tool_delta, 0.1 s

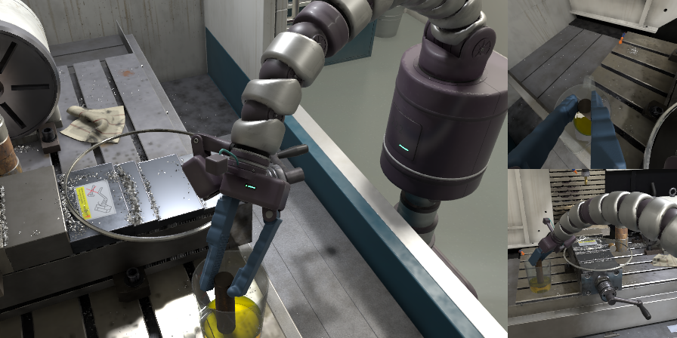R -59 641 494, -28 71 -65, -92 0 40, 31. Camera 784, 1 64 77, 100 -1 0

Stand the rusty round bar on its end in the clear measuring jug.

R494499505500500500490
